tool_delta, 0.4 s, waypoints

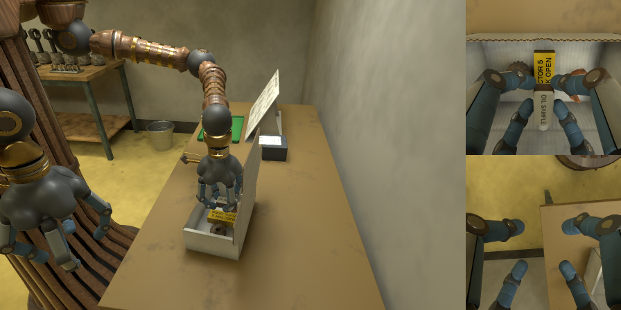R -332 431 332, 0 100 0, 84 0 54, 80, tips 0 -50 179, 49 0 178, 0 50 179, -49 0 179. L -40 563 591, 1 100 0, -50 1 87, 38, tips 0 28 178, 28 0 177, 1 -30 178, -31 1 178. Base. Camera 659, 0 55 84, 100 1 0

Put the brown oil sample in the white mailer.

R500500500500500500499t500500500i500500500m500500500r500500500 L500500543500500500485t500491496i491505496m491517491r517493492 B500500500
